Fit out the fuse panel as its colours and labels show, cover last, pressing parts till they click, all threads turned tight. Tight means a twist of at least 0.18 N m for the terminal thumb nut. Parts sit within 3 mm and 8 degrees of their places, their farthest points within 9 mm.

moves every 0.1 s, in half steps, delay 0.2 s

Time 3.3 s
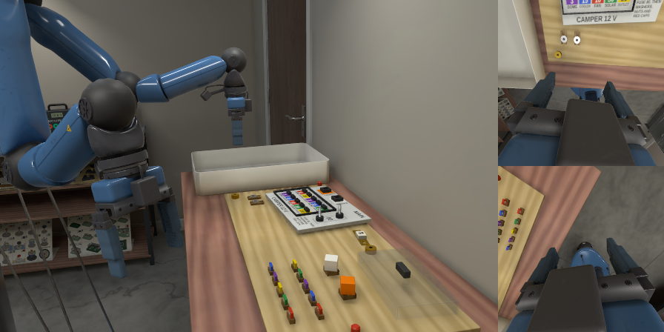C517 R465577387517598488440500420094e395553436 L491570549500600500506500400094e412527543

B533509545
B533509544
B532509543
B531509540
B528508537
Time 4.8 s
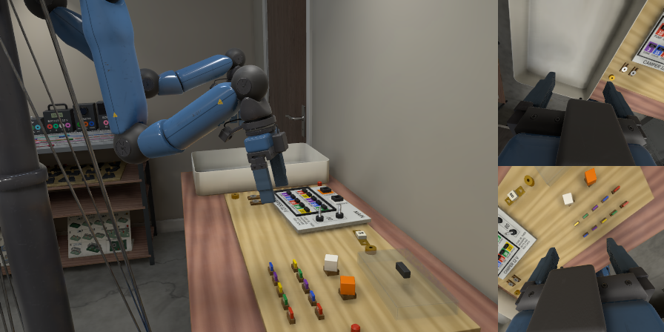C517 R513577451520598494467500405094e433553479 L488569613500600500536500407094e415527586

hold
R500506500e500508500 L500506500e500508500
R499520498e500520500 L499520498e500520500
R499534498e500534500 L499534498e500534500
R500546500e498540501 L500546500e500542500
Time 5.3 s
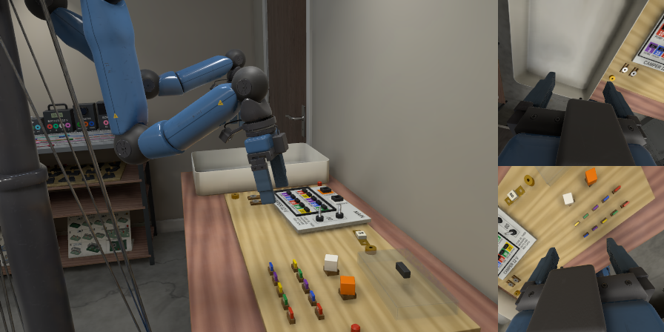C517 R514578451520598493467500405094e433553479 L489570614500600500536500407094e415527586

R500552500e496542502 L500552500e497544499
R500546500e498540501 L500546500e500542500
R500538500e500540500 L500538500e500540500
R498538501e500540500 L500536500e500540500
R498540501e500540500 L498538501e500540500
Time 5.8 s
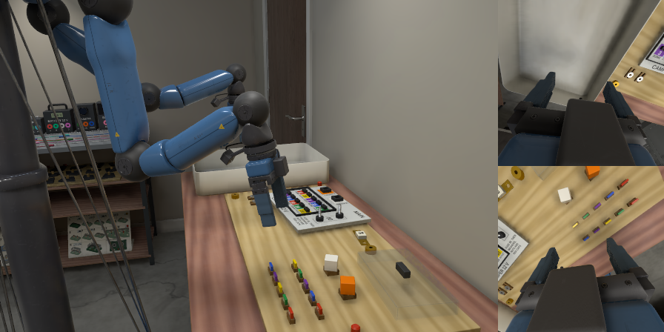C517 R513591451520598494467500405094e432564479 L489584613500600500536500407094e415538585

R500540500e500540500 L498540501e500540500
R500538500e502540499 L500538500e500540500
R500532500e504540498 L500534500e500540500
R500522500e505536497 L500522500e503534501
hold
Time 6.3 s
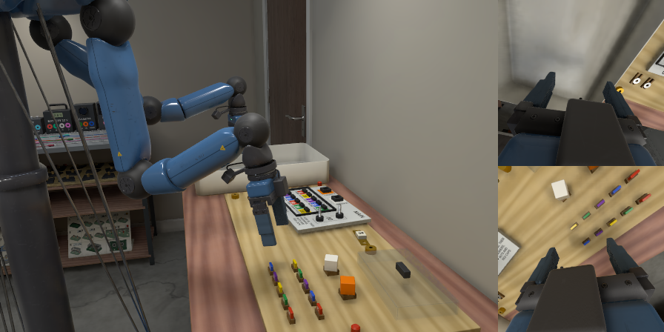C517 R513602451520598494467500405094e432575479 L489594614500600500536500407094e415549585

hold
hold
hold
hold
R499500498501504502460
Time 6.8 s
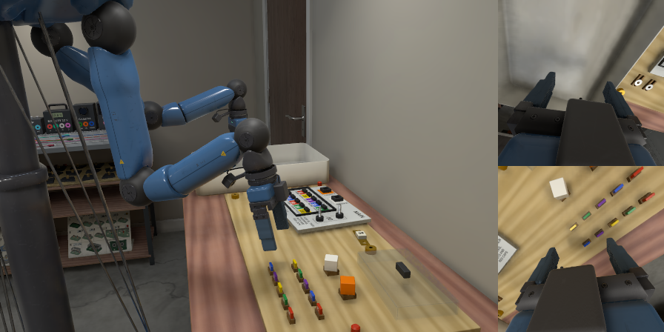C517 R513604451520598494467500405094e433580479 L489596614500600500536500407094e416553586

R499502498503510501460
R500504496505520502460
R498506492506530504500
R497508486507534505460
R497514481509536505460
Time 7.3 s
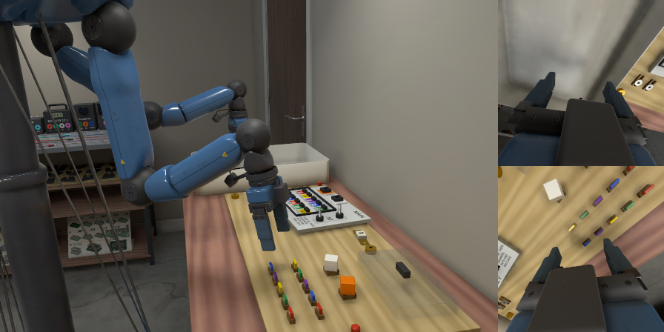C517 R513604450518598494457502410076e434579478 L489596614500600500536500407094e415553586

R497518479509538505465
R498520479507538505500
R497522477505536506500
R496522478505536506500
R496522478505538506500
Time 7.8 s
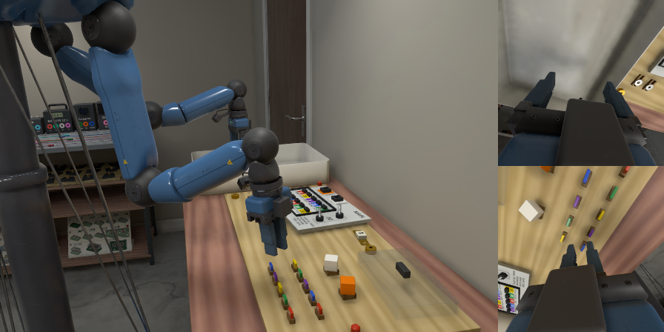C517 R513609445511599496428506431019e437579477 L489596614500600500536500407094e415553586

R497522477504538504500
R498518479504536504500
R497514481504536507500
R497510486504536507500
R497508490503532505500
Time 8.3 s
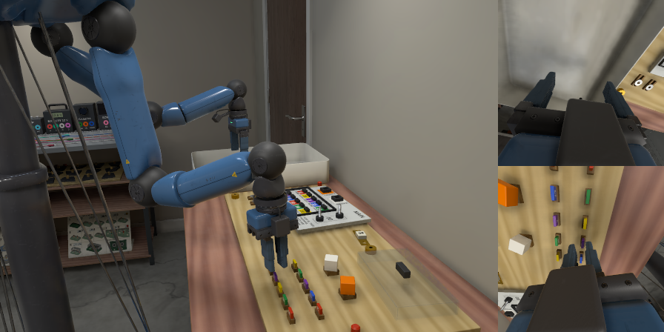C517 R512615439504600499408504460020e440578474 L489596614500600500536500407094e415553586

R497506495502524504500
R499502498501514502500
hold
R500500500500502500500
hold
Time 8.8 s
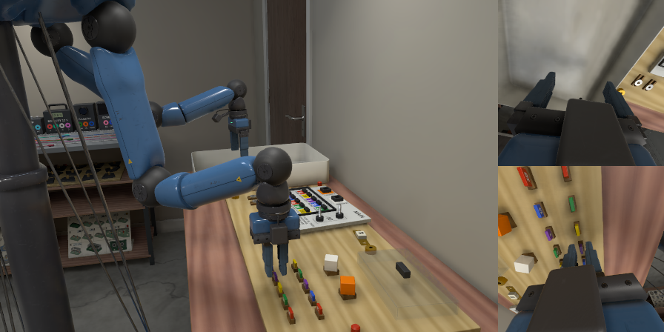C517 R512617437500600500402500482020e443578473 L489596614500600500536500407094e415553586

hold
hold
R500498500
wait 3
R500504500
R501508502
R500514504
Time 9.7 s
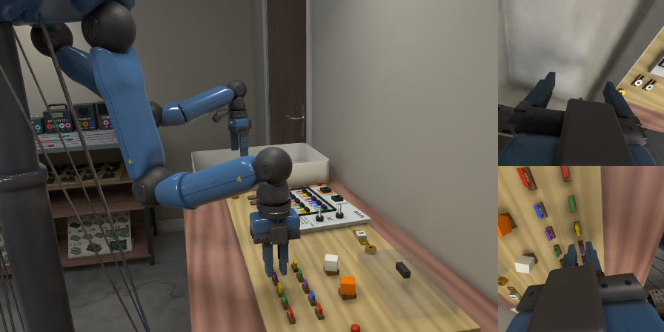C517 R512617437500600500401500483020e443578473 L489596614500600500536500407094e415553586

R499518503
R498516501
R498510501
R500504500
hold
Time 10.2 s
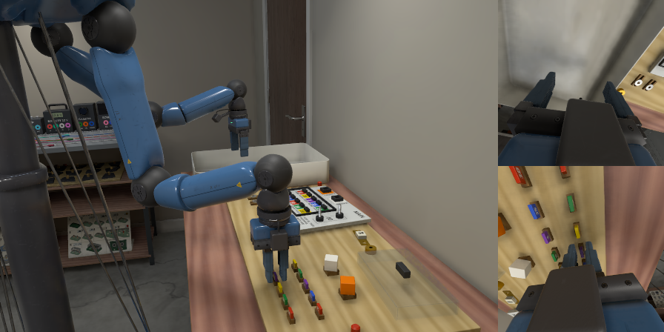C517 R512620438500600500401500483020e442578473 L489596614500600500536500407094e415553586

hold
hold
hold
R500500500500500500481
hold
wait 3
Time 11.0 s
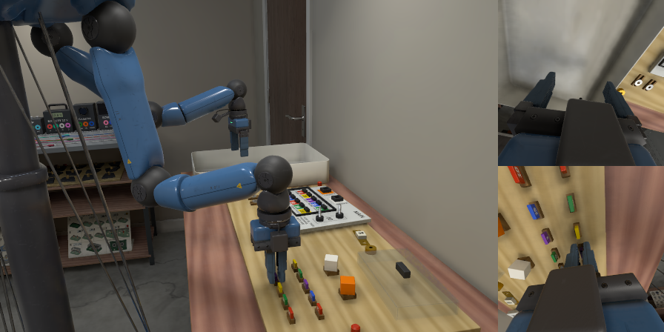C517 R512621438500600500401500483005e442578473 L489596614500600500536500407094e415553586

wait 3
R500490500
R499480503499500498500
R501468511
R503462528499500498500
R508470556
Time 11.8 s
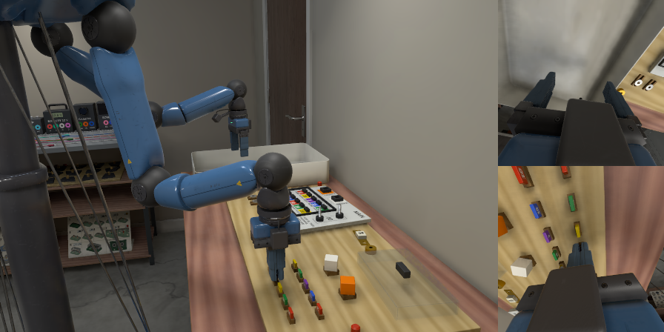C517 R512619438501600500401501483004e442578473 L489596614500600500536500407094e415553586

R512484583499500498500
R514494600501498497500
R516498608
R516500608502498499500
R516500608502496499500
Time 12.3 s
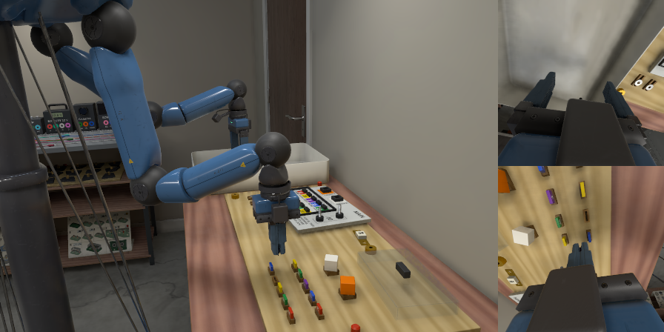C517 R514612455503600499402502482004e440579477 L489596614500600500536500407094e415553586

R516500608
R518500609503498501500
R518500609503496501500
R516500610
R516500610502498499500
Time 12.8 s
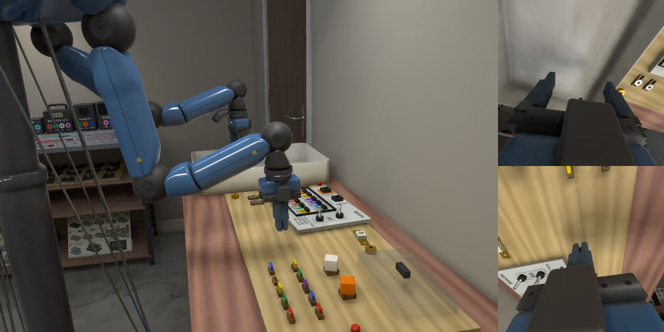C517 R519613485503600499402503480004e441579482 L489596614500600500536500407094e415553586

R516500608503498501500
R517500607504496500500
R518500609
R516500610502498499500
R516498610501496502500
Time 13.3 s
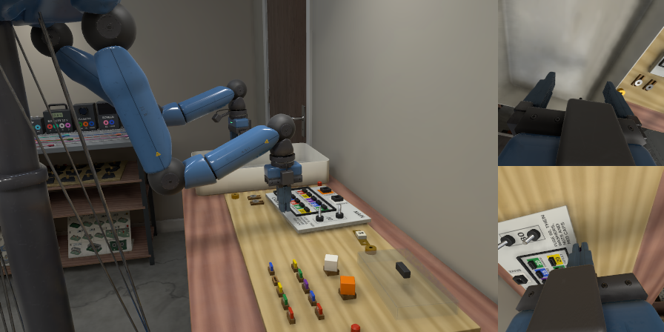C517 R523613515502600500403503477004e449577489 L489596614500600500536500407094e415553586

R516498610
R517500607501498502500
R516502604
R515502593500498500500
R510504566500498500500
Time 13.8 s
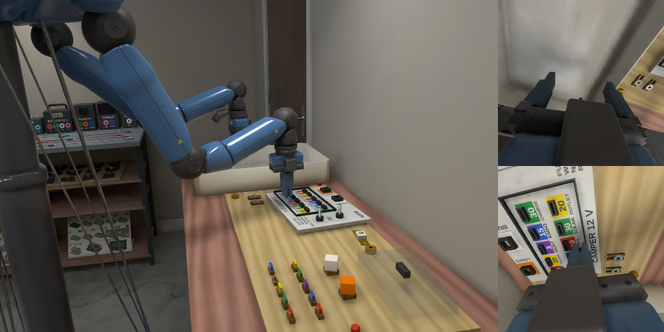C517 R527613542501600500403501475004e460570503 L489596614500600500536500407094e415553586

R505504538501500502500
R503502514501500502500
hold
hold
hold
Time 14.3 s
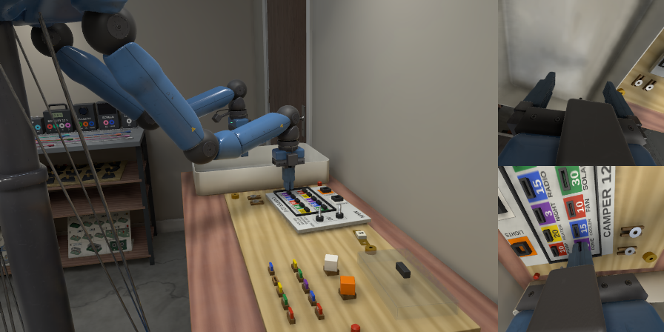C517 R530614561500600500403500474004e467564513 L489596614500600500536500407094e415553586

hold
hold
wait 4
R501500502
R504502503
R504502503
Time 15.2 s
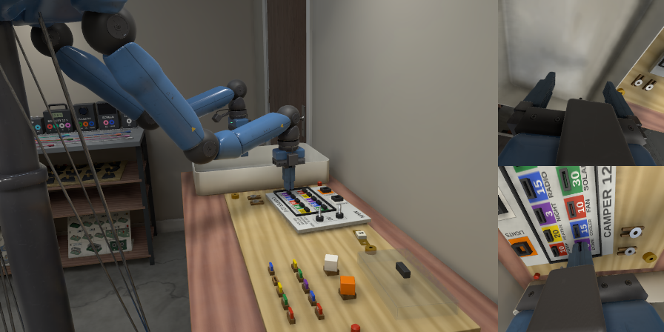C517 R530614561500600500404500474004e467564512 L489596614500600500536500407094e415553586

R501504502
R500506500
R497508499
R499510498
R499514498
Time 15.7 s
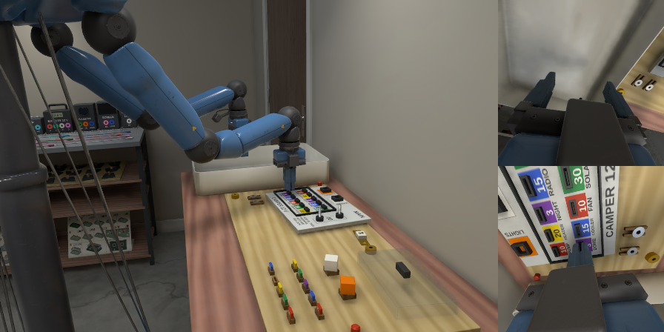C517 R530615561500600500404500474004e467564513 L489596614500600500536500407094e415553586

R499518498
R499522498
R499526498
R499530498
R499530498
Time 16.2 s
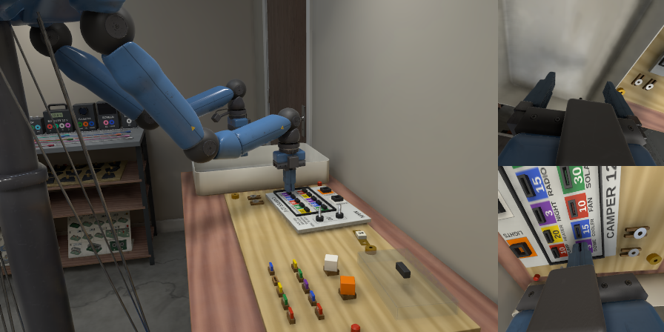C517 R530616561501600501404501474004e467564513 L488596613500600500536500407094e415553586

R499530498
hold
hold
hold
R499518498
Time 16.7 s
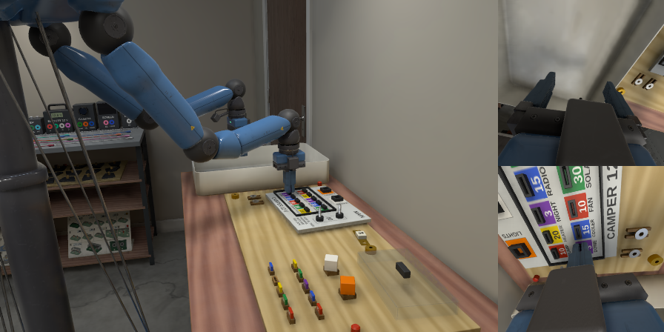C517 R530617562501600501404501474004e467563513 L488596613500600500536500407094e415553586

R497508499
R497502499
R497498499
hold
hold
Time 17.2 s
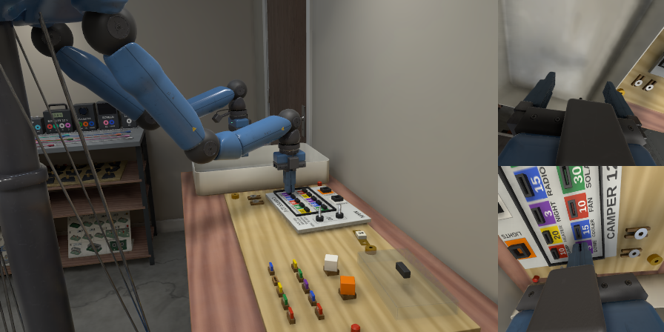C517 R530617562500600500404500474004e467564513 L489596614500600500536500407094e415554586

R498498501500502500515
hold
hold
hold
R499498498
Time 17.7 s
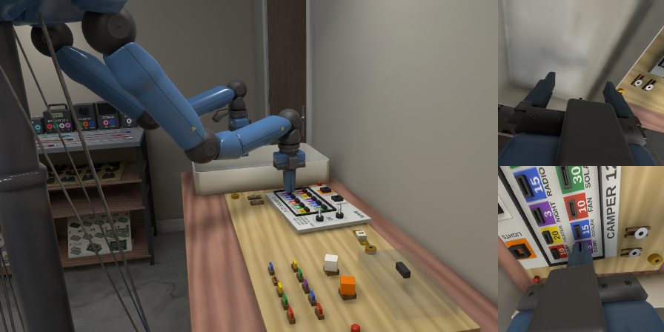C517 R530617562500600500403500475004e467564513 L489596614500600500536500407094e416553586

hold
R499494498
R499486498
R499480489501500497500
R495478476
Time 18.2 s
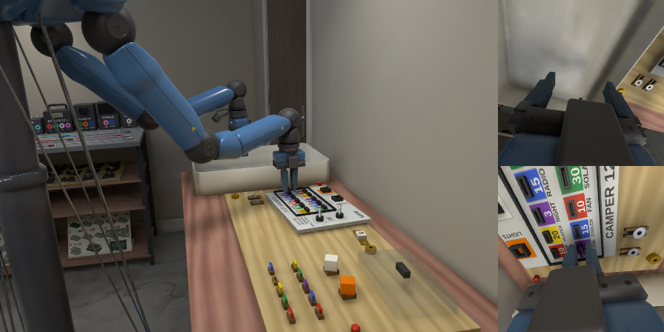C517 R530616561500600500403500475019e467564513 L489596614500600500536500407094e415553586

R491482455501500497500
R486490431
R483498412502502499500
R483500402
R482500395500502500500
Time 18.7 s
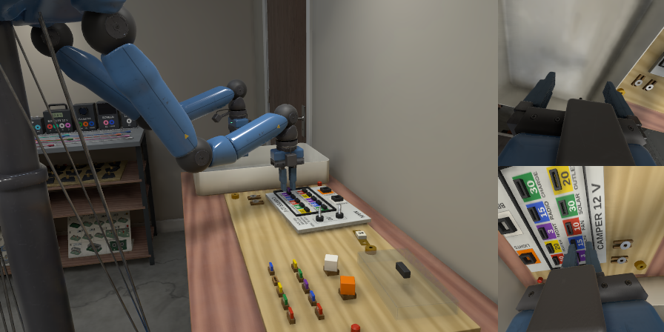C517 R528612549502600501403502475019e463568506 L489596614500600500536500407094e415553586

R482500395497502499500
R480500396497502499500
R480500396498502501500
R480502396498504501500
R482502395
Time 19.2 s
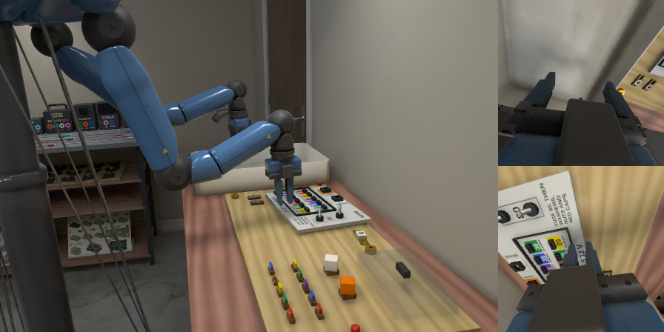C517 R523612521503600502403503477019e451576492 L489596614500600500536500407094e415553586

R482502395497502499500
R482502395
R482504395498502501500
R482506395498504501500
R482510395
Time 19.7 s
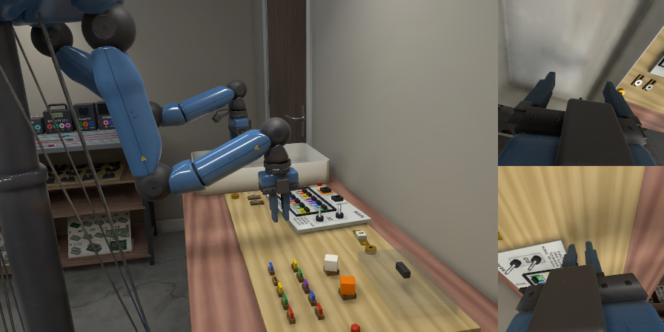C517 R518612495503600501402504479019e441579483 L489596614500600500536500407094e415553586

R482512395498502501500
R482514395496502502500
R483512397496502502500
R483510408499502503500
R489508423499502503500
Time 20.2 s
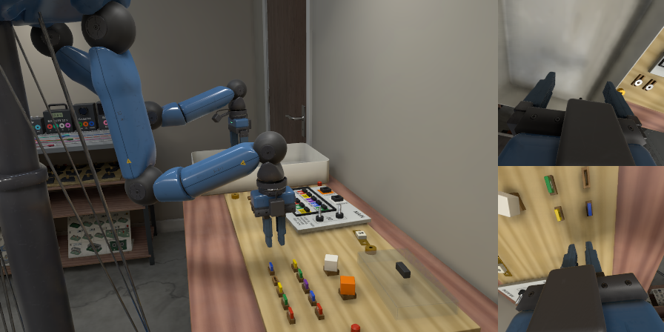C517 R513615466503600500402503481019e436579479 L489596614500600500536500407094e415553586

R493506445
R496502469499502503500
R497500486
hold
hold
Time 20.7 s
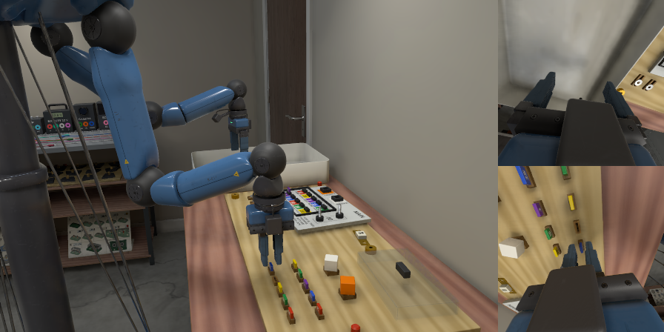C517 R510617447500600500401500483019e438579476 L489596614500600500536500407094e415553586

hold
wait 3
R501504502
R501508502
R501514502500498500500
R499516503
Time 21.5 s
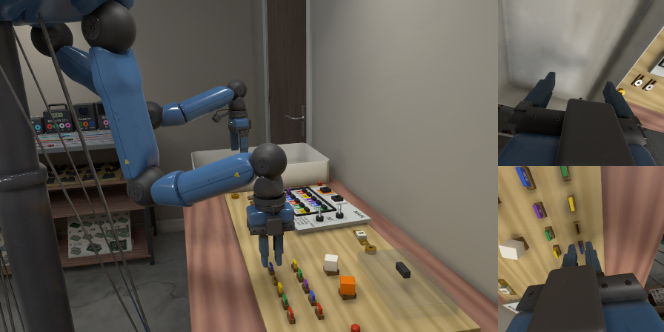C517 R510617447500600500401500483019e438579476 L489596614500600500536500407094e415553586

R499514503
R500510500
hold
hold
hold
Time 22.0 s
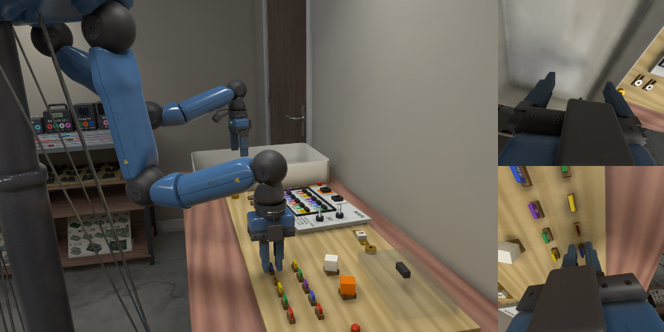C517 R510621448500600500402500482019e437579477 L489596614500600500536500407094e415553586

hold
hold
hold
hold
R500500500500500500481
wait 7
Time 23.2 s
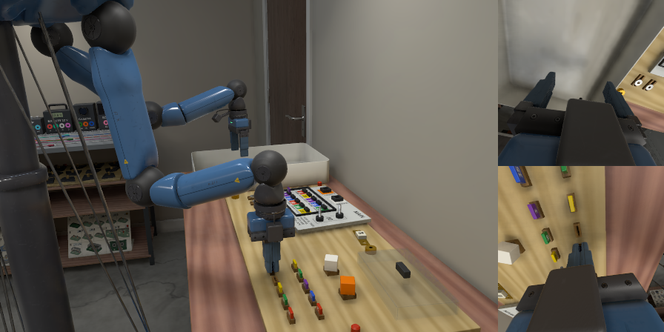C517 R510621448500600500402500482005e437579477 L489596614500600500536500407094e415553586

R497490499
R498480501499500498500
R501468511
R505460524499500498500
R510468548499500498500
R517484574501500497500
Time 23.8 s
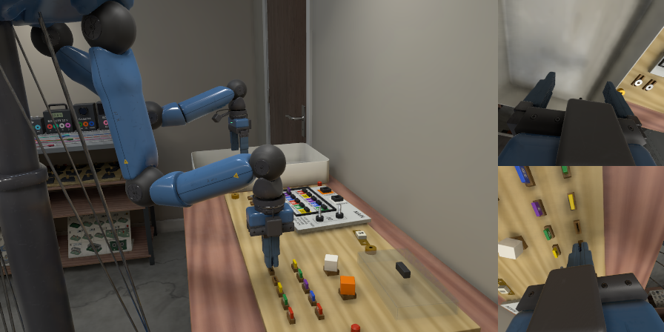C517 R510618448501600499402501482004e437579477 L489596614500600500536500407094e415553586

R521496592501498497500
R523498600
R522500603502498499500
R523500605502496499500
R523500605
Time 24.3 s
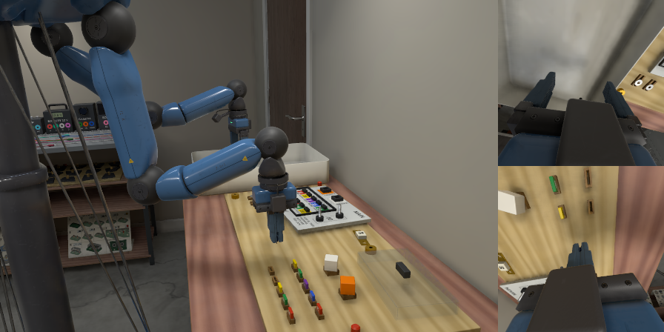C517 R515612469503600499402502481004e438579480 L489596614500600500536500407094e415553586

R525500604504498500500
R525500604504496500500
R525500604
R523500605502498499500
R522498603502496499500
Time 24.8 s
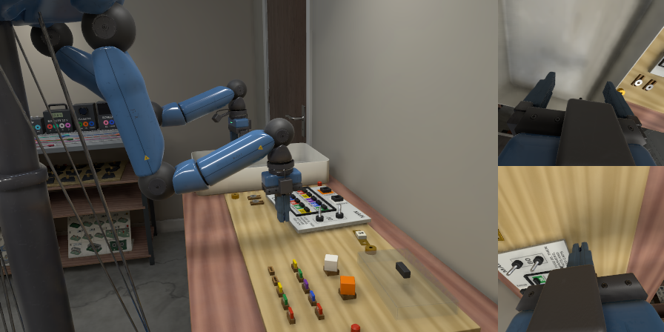C517 R521612498503600500402503478004e444578485 L489596614500600500536500407094e415553586

R522498603
R525500604501498502500
R525500604501498502500
R524500602501498502500
R520502595501498502500
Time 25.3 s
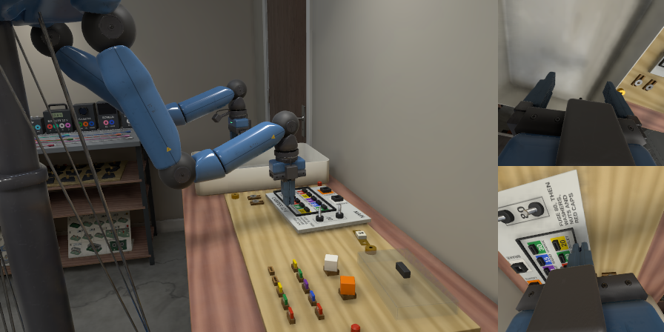C517 R526613524503600500403503476004e455574495 L489596614500600500536500407094e415553586

R519504584
R513504558501498502500
R506502530
R502502513500500500500
hold
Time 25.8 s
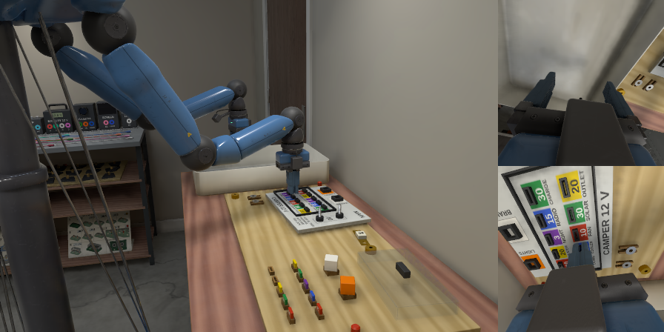C517 R532614550500600500403500474004e466566507 L489596614500600500536500407094e415553586

hold
R499498498
hold
hold
hold
hold
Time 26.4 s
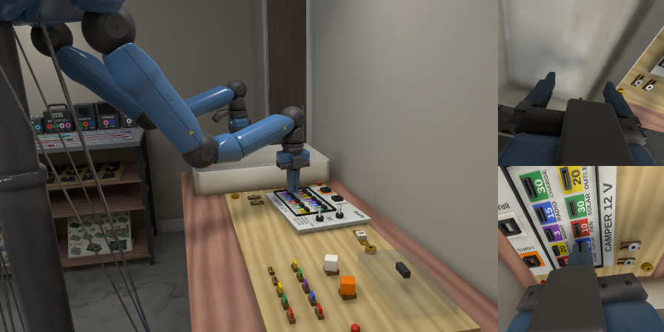C517 R533614552500600500403500474004e466566508 L489596614500600500536500407094e415553586

R500502500
R503506501
R503506501
R500508500
R497510499
R499514498
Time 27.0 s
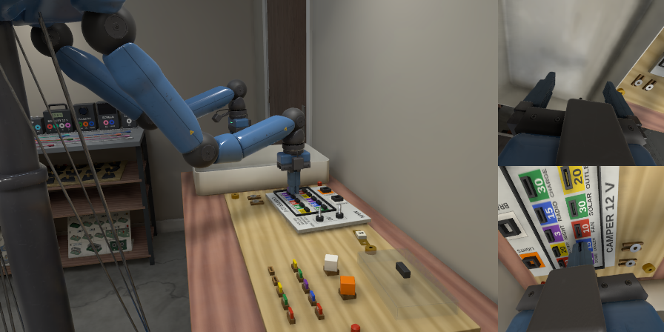C517 R533615552500600500403500474004e467566508 L489596614500600500536500407094e415553586

R499518498
R499522498
R499526498
R499528498
R499526498
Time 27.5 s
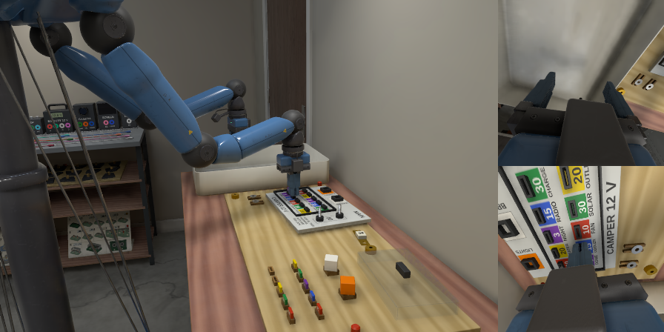C517 R533617552501600500403501474004e467566508 L488596613500600500536500407094e415553586

R499528498
hold
R499530498
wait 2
R499518498
R499508498
R497502499
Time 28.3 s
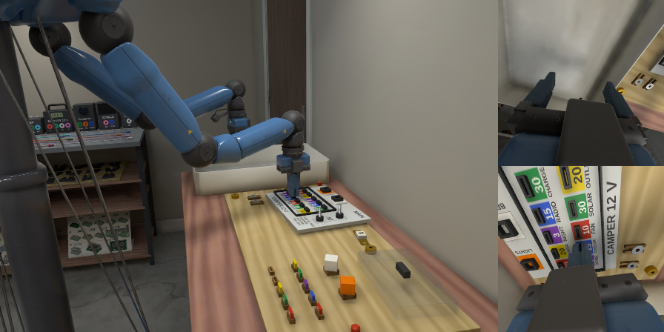C517 R533617552501600500403501474004e467566508 L488596613500600500536500407094e415553586

R497498499
hold
hold
hold
hold
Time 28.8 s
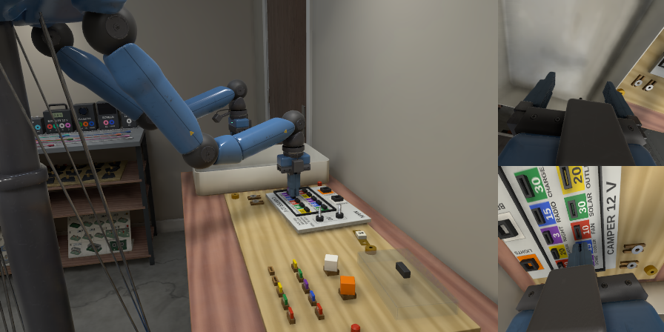C517 R533617552500600500403500474004e466566508 L489596614500600500536500407094e416553586

R499496498500500500515
hold
hold
hold
hold
R500492500
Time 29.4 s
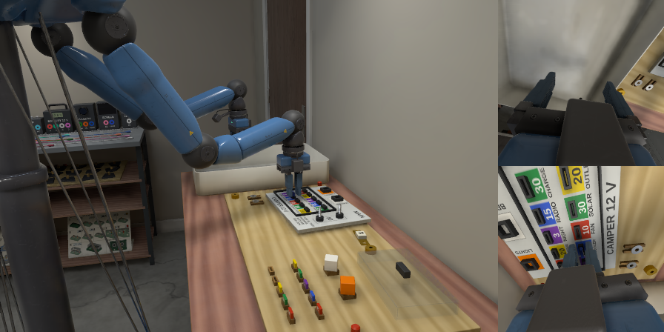C517 R533617552500600500403500474019e466566508 L489596614500600500536500407094e415553586

R499484494
R497478475502500499500
R494478452
R491486424501502497500
R489496405
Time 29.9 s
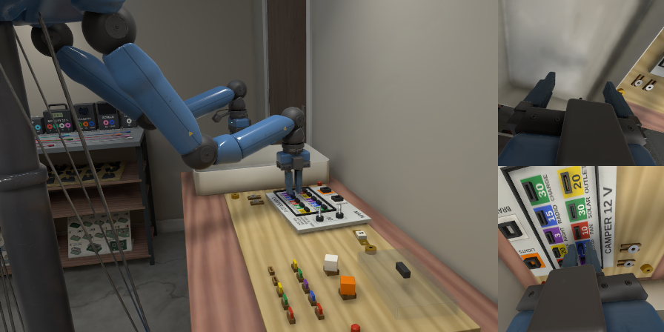C517 R533613550501600501403501474019e465567507 L489596614500600500536500407094e415553586

R487500397
R489500396499502498500
R488502394
R488502394
R488500394498502501500
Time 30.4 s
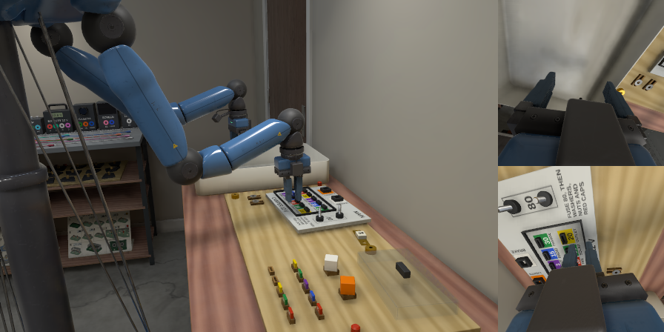C517 R530611525503600501403503475019e457573494 L489596613500600500536500407094e415553586

R488498394
R488500394497502499500
R488500394497502499500
R491500395498502501500
R489500396498504501500
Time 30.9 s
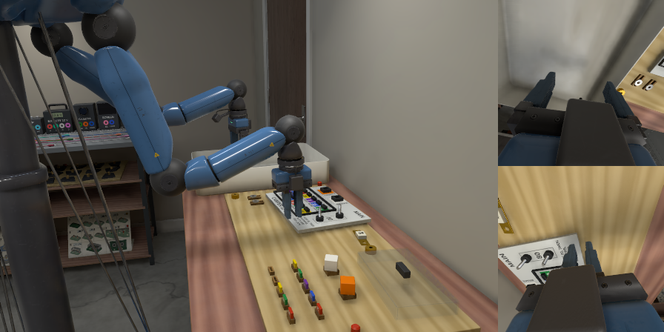C517 R527612495503600501403503477019e449577485 L489596614500600500536500407094e415553586

R488500394
R488500394
R488500394498502501500
R490500394
R491500395497502499500
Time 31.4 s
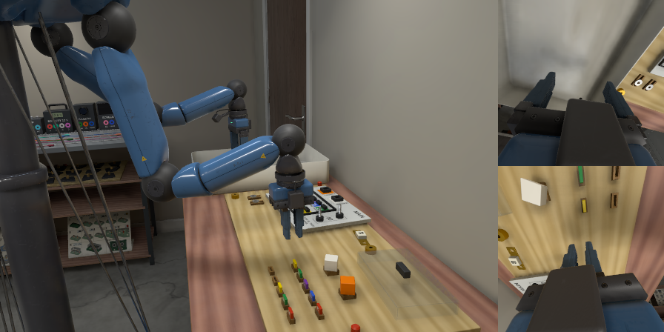C517 R524612469503600500402503479019e447577478 L489596614500600500536500407094e415553586

R491500395497502499500
R488504394498502501500
R488508394499502503500
R490514394499502503500
R491516395
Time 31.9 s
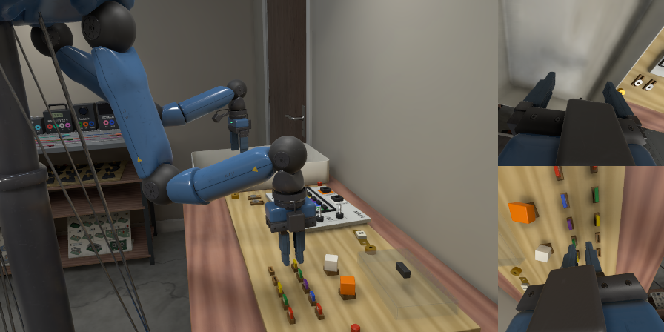C517 R521612440503600500402503481019e449576470 L489596614500600500536500407094e415553586

R491514404498502501500
R491510418499502503500
R494506443
R497504468
R498502487500500500500
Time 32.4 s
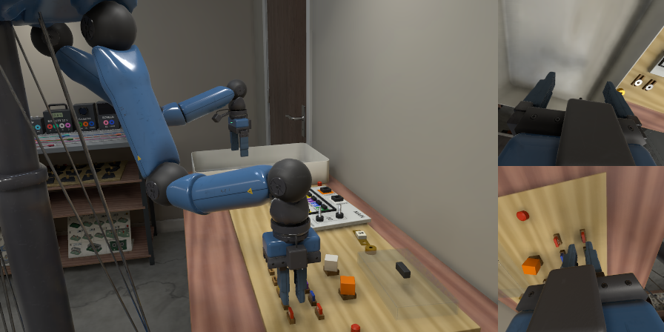C517 R518616410501600500402501482019e455572459 L489596613500600500536500407094e415553586

hold
hold
hold
R500498500
hold
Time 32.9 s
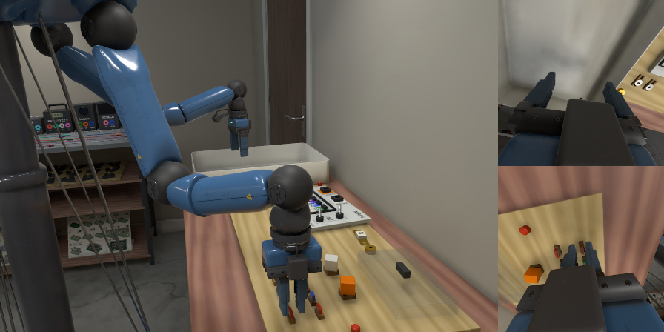C517 R517617406500600500402500482019e456571456 L489596614500600500536500407094e415553586

hold
R500500500
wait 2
R500502500
R499504503
R498508505
R500512504
R499514503
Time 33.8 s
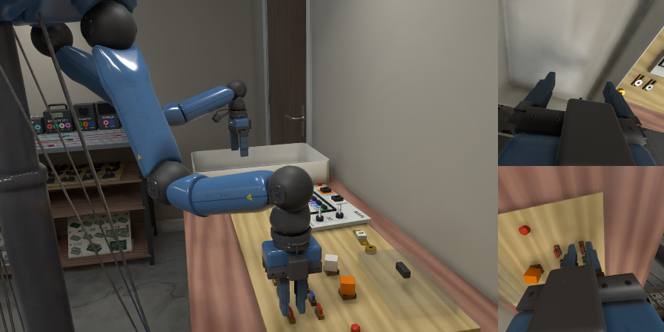C517 R517617406500600500402500482019e456571456 L489596614500600500536500407094e415553586

R500512500
R500508500
R500504500
hold
hold
